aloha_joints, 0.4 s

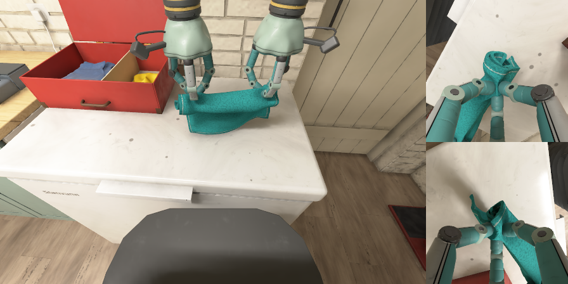R joints 128 27 -109 92 -89 106 82, 481 -120 164, -1 4 -100, -56 82 3, 8, tips 0 -12 143, 11 8 143, -10 5 142. L joints 126 18 -105 91 -87 103 99, 467 43 165, 0 -4 -100, 44 90 -3, 6, tips 0 10 143, 9 -6 143, -10 -5 144. Torso joints 217. Base. Head 0 48. Camera 105 0 401, 67 0 -75, 0 -100 0
[2.207, 0.309, -1.837, 1.583, -1.520, 1.798, 1.733, 0.04, 0.000, 0.010, 0.143, 0.009, -0.006, 0.143, -0.010, -0.005, 0.144, 2.227, 0.467, -1.901, 1.613, -1.557, 1.842, 1.429, 0.06, 0.000, -0.012, 0.143, 0.011, 0.008, 0.143, -0.010, 0.005, 0.142, 0.217, 0.000, 0.000, 0.000, 0.001, 0.839]

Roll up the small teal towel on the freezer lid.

[2.209, 0.311, -1.840, 1.585, -1.521, 1.801, 1.732, 0.09, 0.000, -0.007, 0.132, -0.014, 0.008, 0.124, 0.016, 0.009, 0.123, 2.229, 0.470, -1.902, 1.615, -1.560, 1.843, 1.429, 0.05, 0.000, 0.005, 0.132, -0.012, -0.007, 0.126, 0.013, -0.008, 0.124, 0.217, 0.000, 0.000, 0.000, 0.001, 0.838]
